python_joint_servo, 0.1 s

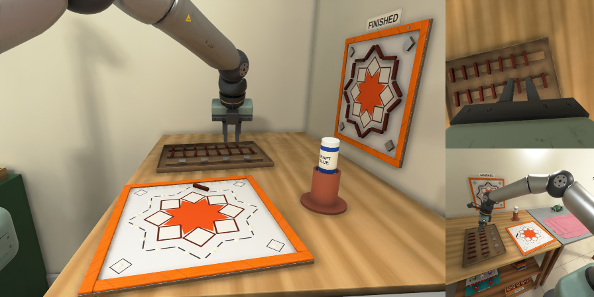R joints -26 53 27 65 -5 48 -45, 554 508 837, 2 41 -91, 100 -5 0, 24. Torso joints 402. Base. Camera 492 -230 1024, 5 96 -29, 100 -5 -1
arm.servo_j([-0.446, 0.933, 0.466, 1.131, -0.081, 0.844, -0.788])
arm.gripper.move(0.024)
torso.move(0.402)
base.move(0.000, 0.000, 0.000)

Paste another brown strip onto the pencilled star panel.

arm.servo_j([-0.521, 1.083, 0.479, 0.843, -0.109, 0.998, -0.866])
